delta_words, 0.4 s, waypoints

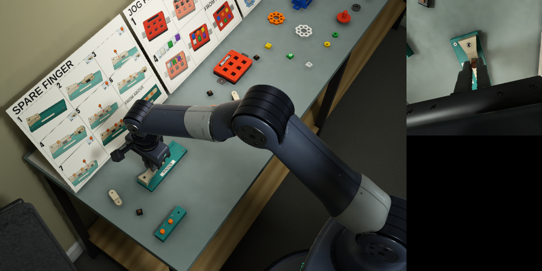R -141 1122 638, 0 100 1, -81 0 59, 10. Base. Camera 1177, 0 84 55, 100 0 0

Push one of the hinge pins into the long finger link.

R down 10 close 10
